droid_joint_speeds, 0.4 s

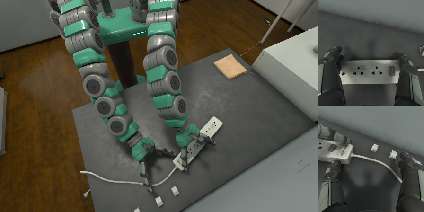R joints -49 25 31 12 90 8 -45, 941 -6 32, 80 36 -47, 50 -85 20, 126, tips 0 -80 143, 12 74 147, -12 74 147. L joints 25 26 -26 6 -31 17 155, 936 151 37, 61 28 -74, 36 -93 -6, 126, tips 0 73 147, 12 -74 147, -12 -74 147. Camera 1000 -30 633, -48 16 -86, 35 94 -2

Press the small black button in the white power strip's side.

[-0.01, -0.04, 0.05, 0.04, 0.03, 0.01, -0.26, 0.03, 0.000, 0.009, 0.002, 0.000, 0.000, 0.000, 0.000, 0.000, 0.000, 0.00, -0.01, 0.03, 0.00, 0.05, 0.00, -0.10, 0.00, 0.000, 0.005, -0.002, 0.000, 0.000, 0.000, 0.000, 0.000, 0.000]
